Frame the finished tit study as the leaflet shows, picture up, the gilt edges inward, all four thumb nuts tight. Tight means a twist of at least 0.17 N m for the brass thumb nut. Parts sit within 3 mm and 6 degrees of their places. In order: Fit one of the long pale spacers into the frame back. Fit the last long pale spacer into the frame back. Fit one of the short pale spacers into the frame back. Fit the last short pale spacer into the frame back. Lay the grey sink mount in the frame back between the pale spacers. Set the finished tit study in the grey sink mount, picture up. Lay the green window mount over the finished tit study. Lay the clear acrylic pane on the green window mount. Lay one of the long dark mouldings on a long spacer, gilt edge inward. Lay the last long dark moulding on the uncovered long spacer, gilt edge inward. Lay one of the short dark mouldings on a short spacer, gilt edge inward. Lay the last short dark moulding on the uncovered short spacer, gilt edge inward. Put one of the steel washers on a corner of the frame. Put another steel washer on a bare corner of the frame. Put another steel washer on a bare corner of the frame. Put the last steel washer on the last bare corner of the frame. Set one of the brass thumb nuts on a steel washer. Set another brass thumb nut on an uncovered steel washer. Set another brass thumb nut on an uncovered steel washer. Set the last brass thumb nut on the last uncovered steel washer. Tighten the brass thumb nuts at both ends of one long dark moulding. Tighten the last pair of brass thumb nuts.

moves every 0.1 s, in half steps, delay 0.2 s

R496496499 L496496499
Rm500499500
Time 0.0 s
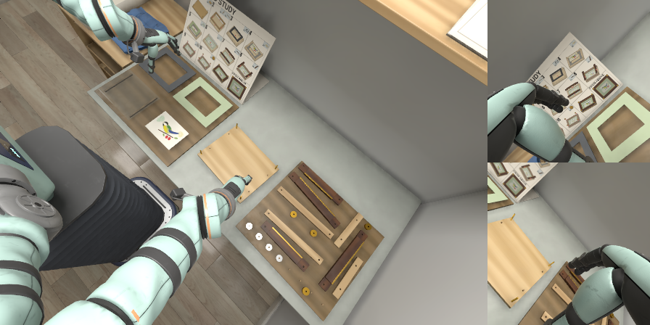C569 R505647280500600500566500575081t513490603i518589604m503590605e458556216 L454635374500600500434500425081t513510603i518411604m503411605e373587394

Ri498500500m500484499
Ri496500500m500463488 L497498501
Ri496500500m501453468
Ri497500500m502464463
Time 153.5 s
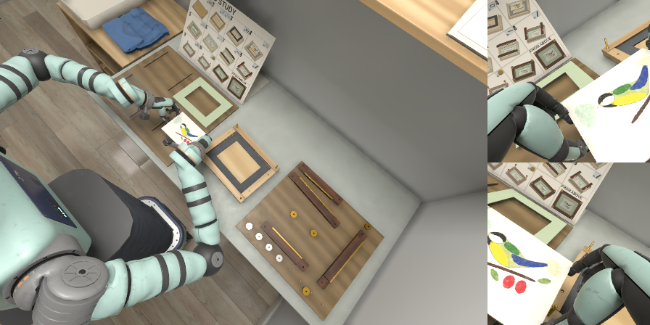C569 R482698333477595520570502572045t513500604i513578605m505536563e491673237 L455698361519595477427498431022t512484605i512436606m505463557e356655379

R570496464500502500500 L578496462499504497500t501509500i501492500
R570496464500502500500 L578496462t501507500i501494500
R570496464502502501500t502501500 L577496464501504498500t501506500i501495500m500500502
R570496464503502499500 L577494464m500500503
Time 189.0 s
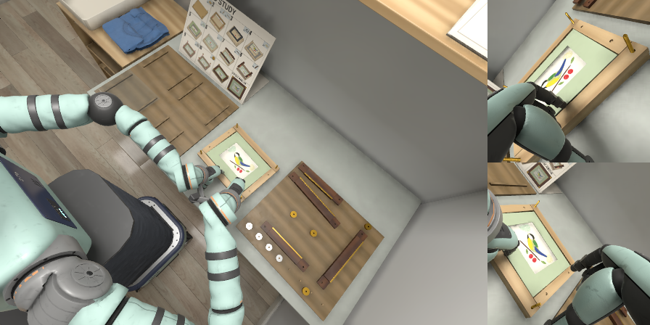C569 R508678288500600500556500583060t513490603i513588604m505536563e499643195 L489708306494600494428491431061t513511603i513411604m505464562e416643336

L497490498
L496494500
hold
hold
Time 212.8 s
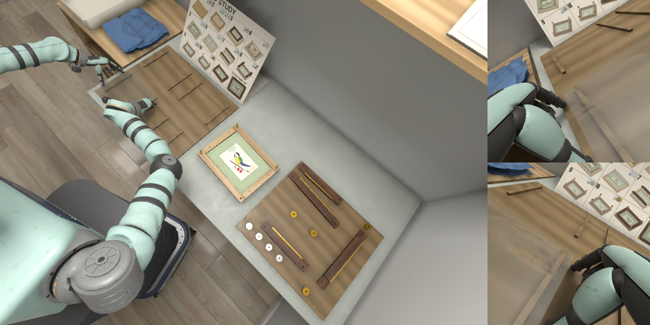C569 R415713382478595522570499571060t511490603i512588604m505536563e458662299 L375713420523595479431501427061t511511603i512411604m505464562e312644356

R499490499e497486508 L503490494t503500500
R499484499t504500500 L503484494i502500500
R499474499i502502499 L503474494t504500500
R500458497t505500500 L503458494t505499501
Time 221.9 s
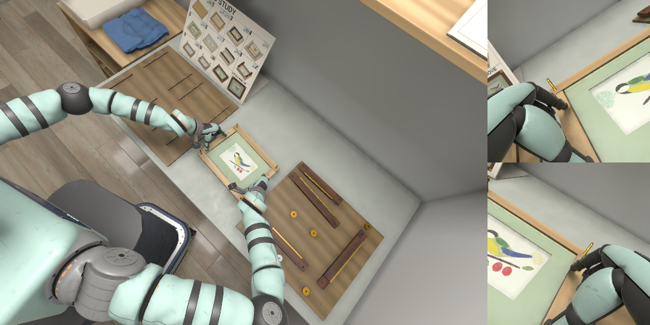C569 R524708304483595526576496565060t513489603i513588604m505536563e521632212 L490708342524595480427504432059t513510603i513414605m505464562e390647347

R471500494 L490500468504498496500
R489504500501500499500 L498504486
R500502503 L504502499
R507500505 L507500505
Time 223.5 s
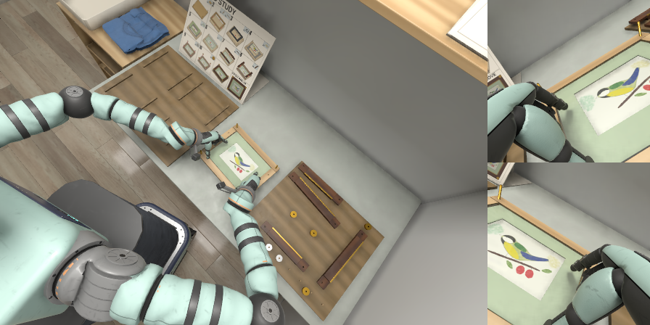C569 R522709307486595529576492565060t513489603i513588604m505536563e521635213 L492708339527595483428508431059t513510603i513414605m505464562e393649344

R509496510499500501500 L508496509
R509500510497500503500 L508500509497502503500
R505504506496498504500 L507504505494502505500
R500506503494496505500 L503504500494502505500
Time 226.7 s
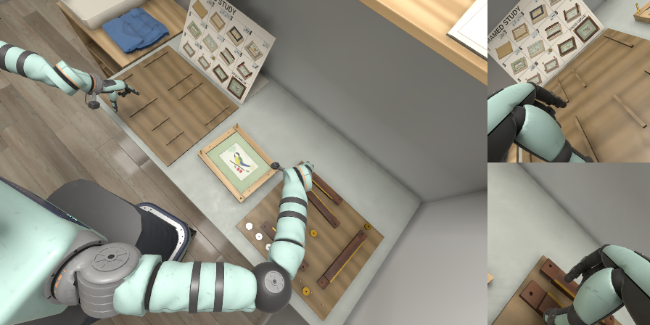C569 R567696310500600500577500563026t513513605i513566606m505536562e524629228 L405682372506600495435500424060t513510603i513411604m505464562e313615358

L404484531504496507500
L410486529504496507500
L444490516
L480494505501500501500
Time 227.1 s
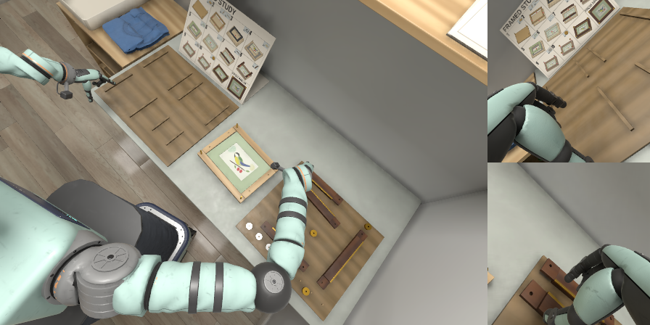C569 R567696310500600500577500563026t513513605i513566606m505536562e524629228 L384679379501600499437500422060t513510603i513411604m505464562e298609347

hold
hold
hold
hold
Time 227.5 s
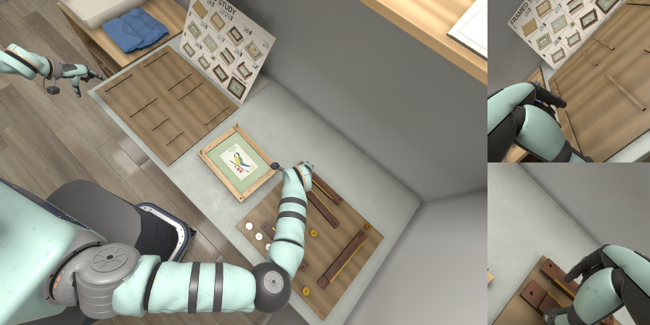C569 R567696310500600500577500563026t513513605i513566606m505536562e524629229 L379678381500600500437500422060t513510603i513411604m505464562e296609346

L500498497
hold
hold
hold
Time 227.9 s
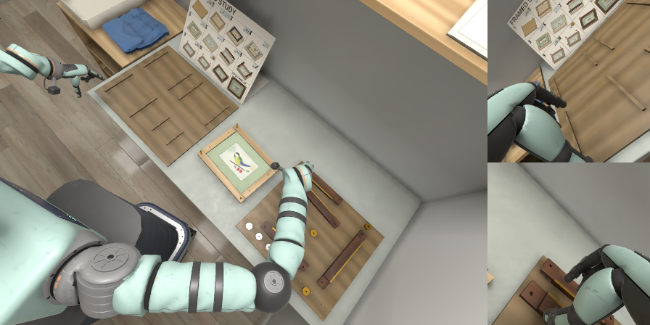C569 R567696310500600500577500563026t513513605i513566606m505536562e524629228 L379678381500600500437500422060t513510603i513411604m505464562e296609346

B499496501
B496484501
B492469500
B489458500
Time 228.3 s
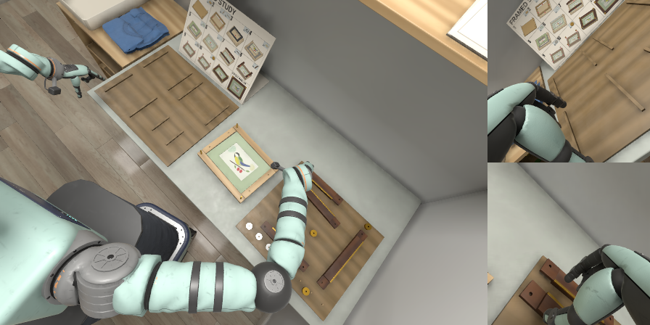C569 R569695308500600500577500564026t513513605i513566606m505536562e526629227 L381679379501600499438500422060t513510603i513411604m505464562e298609344

B488454501
R505500493500500500500 B489459501
B492471500
hold
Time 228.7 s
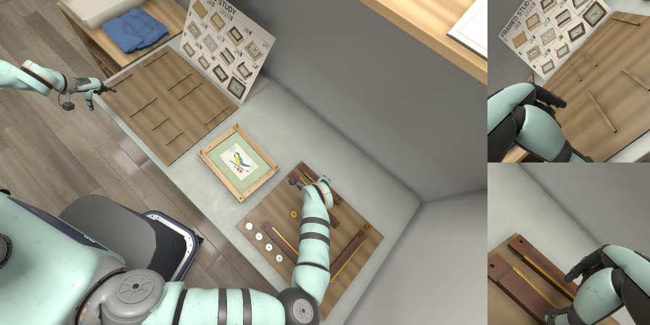C569 R586697293499600501577500564026t513513605i513566606m505536562e540629214 L398677363499600501438500422060t513510603i513411604m505464562e312609331

R484488512
hold
hold
hold
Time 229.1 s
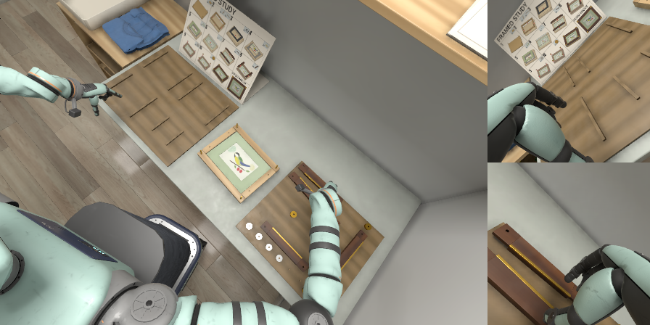C569 R584695295501600500577500564026t513513605i513566606m505536562e542629212 L396679365500600500438500422060t513510603i513411604m505464562e314609329

hold
hold
hold
hold
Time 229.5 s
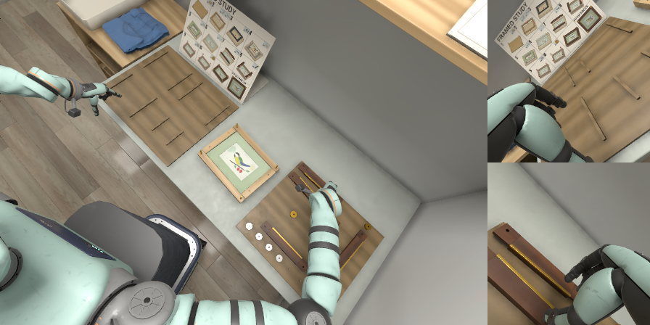C569 R586696293500600500577500564026t513513605i513566606m505536562e542629212 L398678363500600500438500422060t513510603i513411604m505464562e314609329

hold
R500522497
R506546495
R506556495
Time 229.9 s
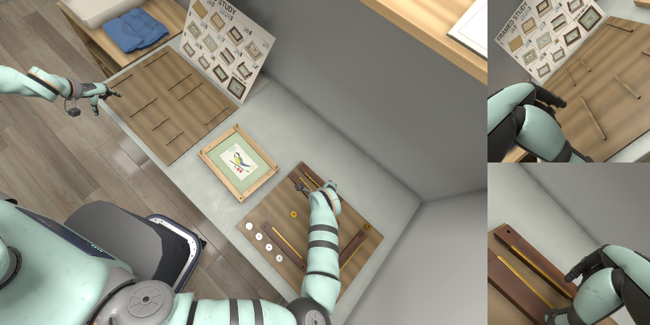C569 R586699293500600500577500564026t513513605i513566606m505536562e542630212 L397678364500600500438500422060t513510603i513411604m505464562e314609329

R504554496
R500538497
R499522499
R499514499
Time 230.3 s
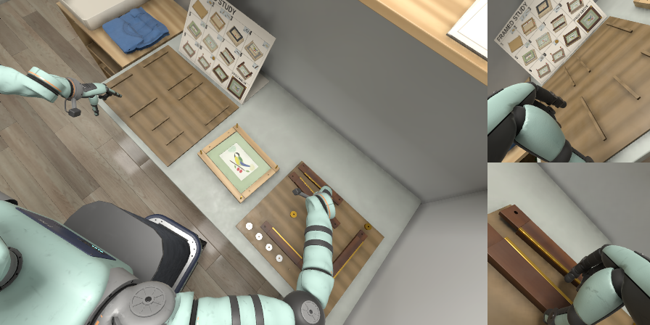C569 R587710293500600500577500564026t513513605i513566606m505536562e542636214 L397678364500600500438500422060t513510603i513411604m505464562e314609329

R497512497t500504500i500496500
R499508499t500506500i500494500
R499502499i500494500
Rt500505500i500493500
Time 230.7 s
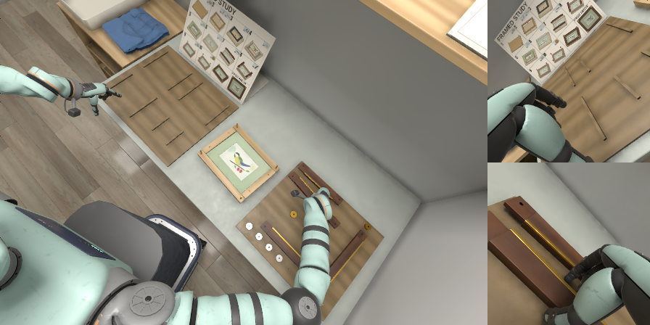C569 R587713293500600500577500564020t513516605i513562606m505536562e541639215 L397678363500600500438500422060t513510603i513411604m505464562e314609329

Rt500504500i500493500
Rt500501500i500496499
R499498499t500505499i501493498m500500499
R499496499t501511498i502489497m500500497
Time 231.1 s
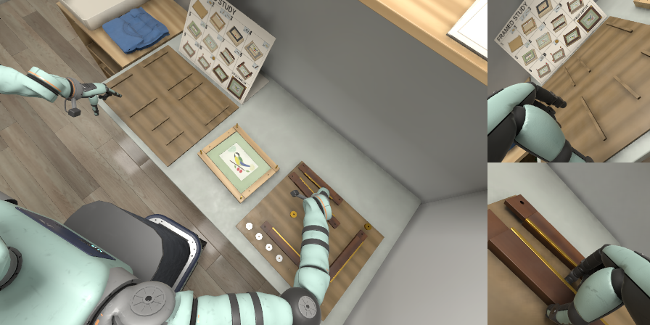C569 R587713293500600500577500564018t513517605i512559606m505536562e541639215 L397678363500600500438500422060t513510603i513411604m505464562e314609329

R499486499t501514497i502488497
R499474499m500500497
R499460499t501514497i501487497m500500497
R499448499
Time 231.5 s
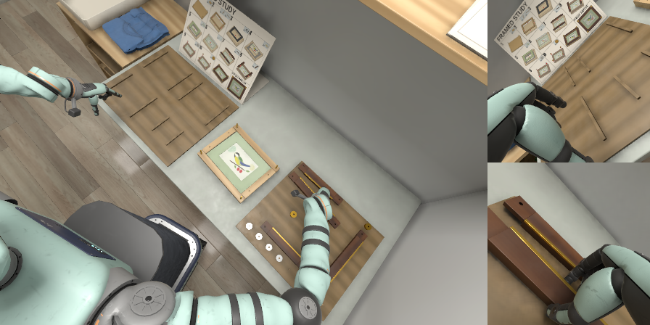C569 R587711293500600500577500564016t513519605i513558605m505537559e542637215 L397678363500600500438500422060t513510603i513411604m505464562e314609329

R497440500m500500497
R497440500
R499460499
Rm500500498
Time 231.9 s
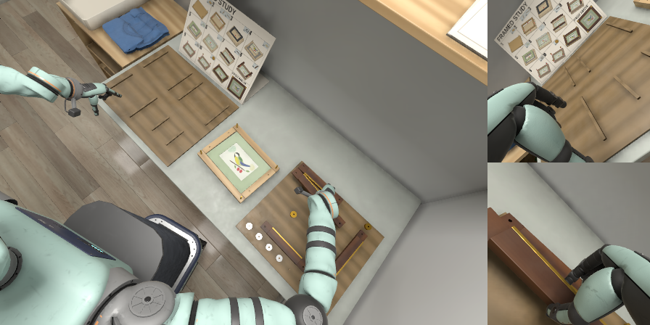C569 R587698293500600500577500564016t513519605i512558606m505537556e542631212 L397678363500600500438500422060t513510603i513411604m505464562e314609329

hold
hold
Rm500501498
hold
R499496496
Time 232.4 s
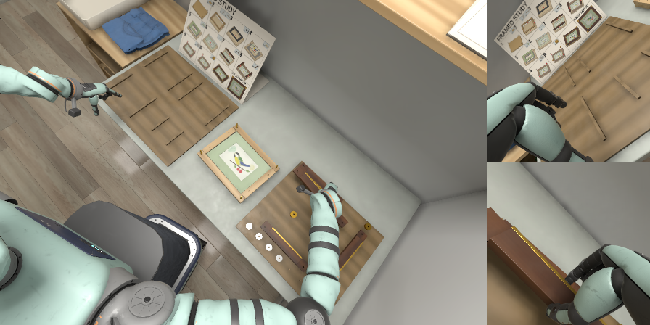C569 R587698293500600500577500564016t513519605i512558606m506537553e542630212 L397678363500600500438500422060t513510603i513411604m505464562e314609329

hold
hold
hold
R457496509
R417494519
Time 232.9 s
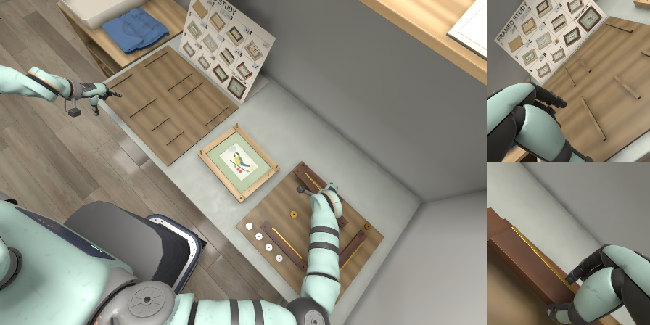C569 R586698293500600500577500563017t513519605i512558606m506538553e542630212 L397678363500600500438500422060t513510603i513411604m505464562e314609329

R403492521500498500500
R403492521
R404494522500498500500e501502516
R404496522
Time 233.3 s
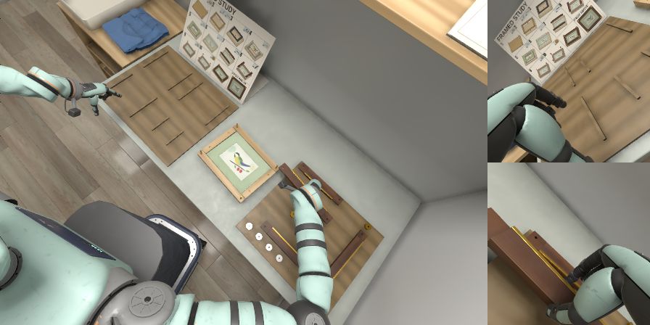C569 R568697297500600500577500564017t513519605i512558606m506538553e542630211 L397678363500600500438500422060t513510603i513411604m505464562e314609329

R404496522499498501500
R404494522
R404494522499498501500
R403494521500498500500
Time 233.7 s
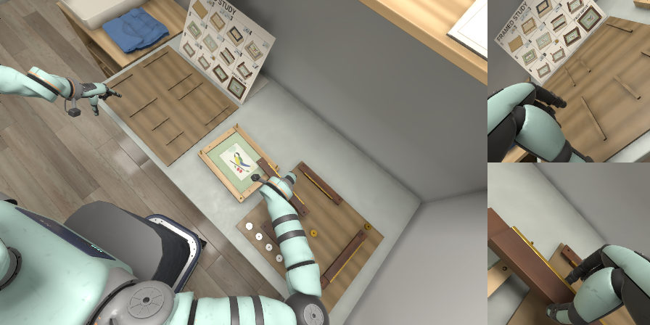C569 R545697303500600500576500565017t513519605i512558606m506538553e542632216 L397678364500600500438500422060t513510603i513411604m505464562e314609329

R403494521500498500500
R406494521
R406496521499498501500e489522562
R406496521497496500500e484518569
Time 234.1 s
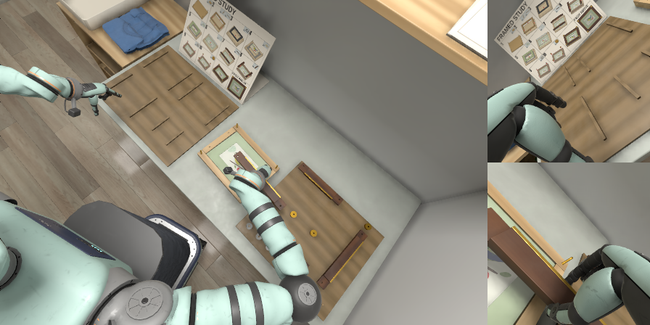C569 R526696307501600500575500566017t513519605i512558606m506538553e541638225 L397678364500600500438500422060t513510603i513411604m505464562e314609329

R406496521
R406496521500498500500
R418508517
R436516513
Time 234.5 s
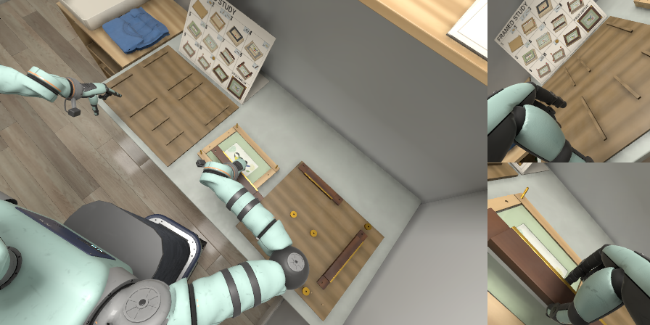C569 R505696312501600499574500567017t513519605i512558606m506538553e536642240 L397678364500600500438500422060t513510603i513411604m505464562e314609329

R463512507
hold
hold
hold
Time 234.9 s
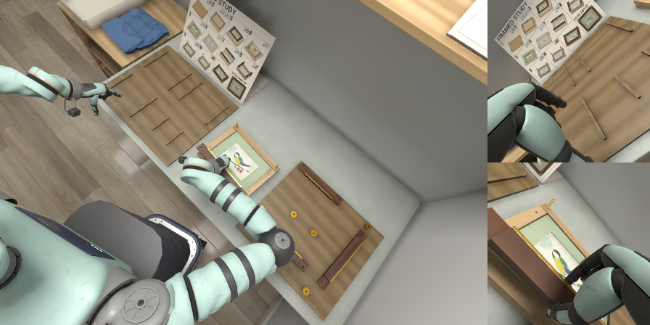C569 R496699315501600499574500567017t513519605i512558606m506538553e533646247 L397679364500600500438500422060t513510603i513411604m505464562e314609329

Rt500513497
hold
R501498499
hold
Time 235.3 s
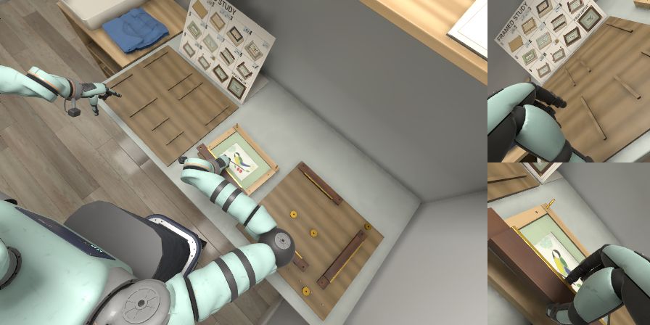C569 R497699314501600499574500567017t513519605i512558606m506538553e533646247 L397678364500600500438500422060t513510603i513411604m505464562e314609329

hold
hold
R499502496500500497500
R497508497
R497506497
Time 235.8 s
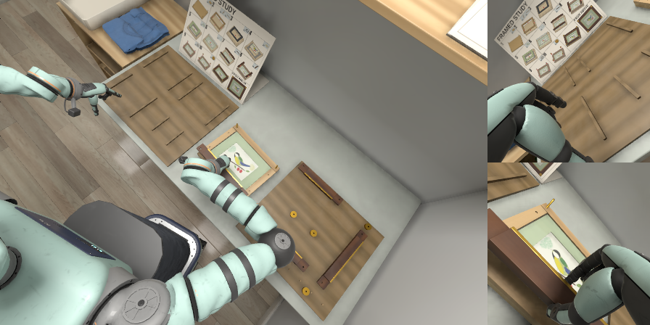C569 R497699314501600499574500567017t512519605i512558606m506538553e533647247 L397678364500600500438500422060t513510603i513411604m505464562e314609329

R500500497499500499500
R500500497
R500502497
R500502497
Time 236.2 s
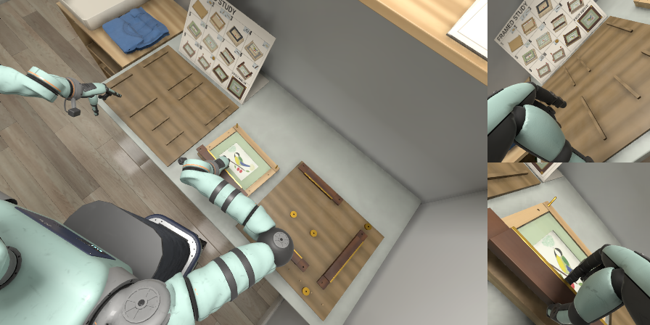C569 R497701314503600498574499567017t512519605i512558606m506538553e532648247 L397678364500600500438500422060t513510603i513411604m505464562e314609329

R500502497
R500502497501500501500
R501502499503498503500
R499500499503500503500
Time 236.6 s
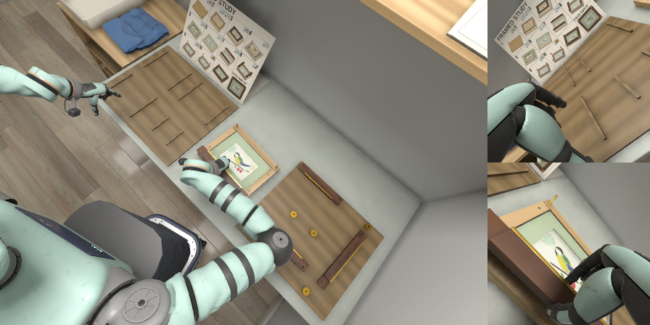C569 R497702314502600498574500567017t512519605i512558606m506538553e532648247 L397678364500600500438500422060t513510603i513411604m505464562e314609329

R499498496
hold
hold
R500496500
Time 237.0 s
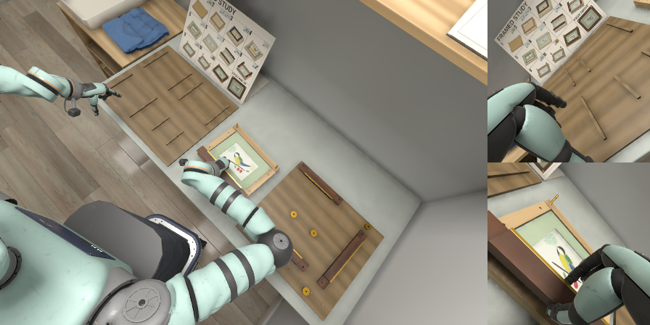C569 R497702314501600499574500567017t512519605i512558606m506538553e532649246 L397678364500600500438500422060t513510603i513411604m505464562e314609329

hold
hold
hold
R500508497500500497500
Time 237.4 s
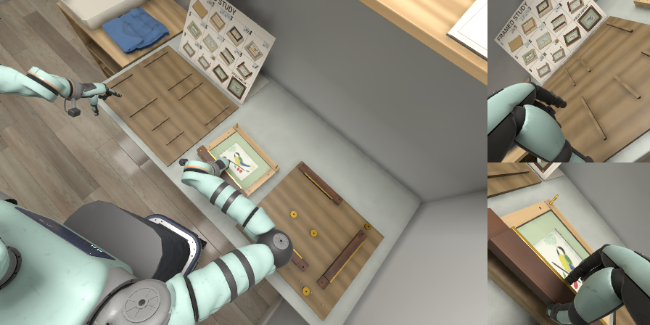C569 R497702314501600499574500567017t512519605i512558606m506538553e532649246 L397678364500600500438500422060t513510603i513411604m505464562e314609329

R500520497
R500522497
R500520497
R499516499
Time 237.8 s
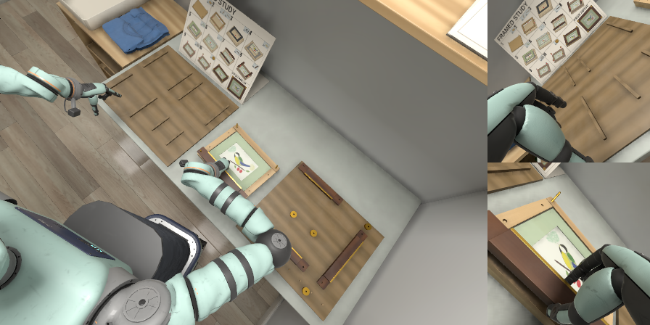C569 R497706314502600499574499567017t512519605i512558606m506538553e531651246 L397678364500600500438500422060t513510603i513411604m505464562e314609329

R499508499t501510498i502490498
R500502497t500503499i500497499
R500500497t500499500i500501500
Rt500499500i500501500
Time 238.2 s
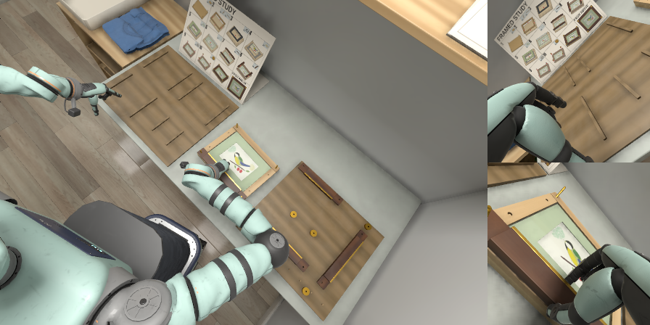C569 R497709314502600499574499567019t512518604i512560606m506538553e531653246 L397678364500600500438500422060t513510603i513411604m505464562e314609329

Rt500498500i500502500
Rt500498500i500502500
Rt500494500i500506500m500500501
Rt500496500m500499505
Rm500498506
Ri500501500m500499506
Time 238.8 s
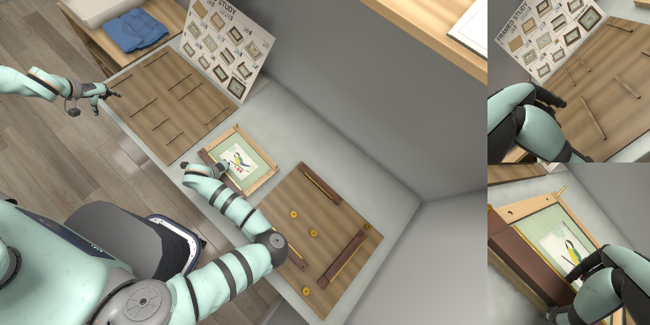C569 R497709314502600499574499567026t512513605i512566606m506537555e531653246 L397678364500600500438500422060t513510603i513411604m505464562e314609329

Rm500500505
hold
hold
R500476497t500501500m500500501
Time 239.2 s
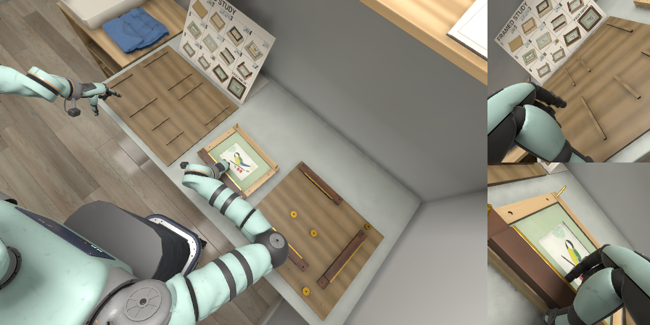C569 R497709314502600499574499567026t512512605i512566606m506536561e531653246 L397678364500600500438500422060t513510603i513411604m505464562e314609329

R500454497t501500500
R507440493500502500500
R519436485500508500500
R547456465500520500500e524458473
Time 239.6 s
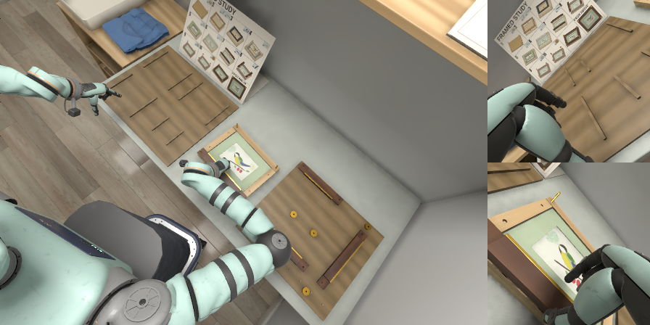C569 R497701314502600499574499567026t513513605i512566606m505536562e532649246 L397678364500600500438500422060t513510603i513411604m505464562e314609329

R573480450500530500500
R585494442500534500500t499500500
R588498439500536500500
R588498439500536500500
